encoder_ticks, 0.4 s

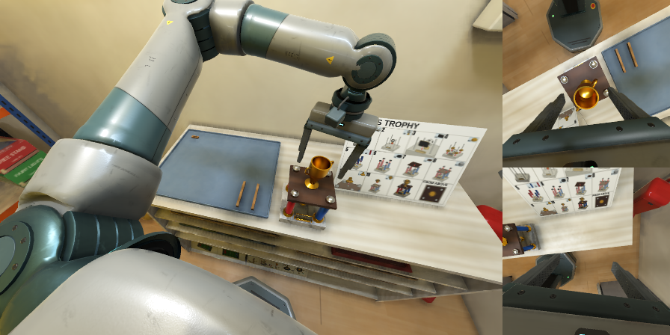R joints 120 59 -95 105 -69 105 -132, 527 -373 355, 0 0 -100, 0 -100 0, 128. L joints 110 19 -96 111 -72 84 87, 498 10 246, 0 0 -100, 6 100 0, 106. Torso joints 678. Head 28 49. Camera 125 35 601, 58 31 -75, 47 -88 0
3415,2721,963,3247,1258,3248,550,128,3301,2262,952,3310,1226,3002,3034,106,678,2364,2602

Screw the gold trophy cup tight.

3414,2721,963,3247,1258,3248,550,128,3308,2263,944,3312,1229,2992,3136,50,678,2364,2602
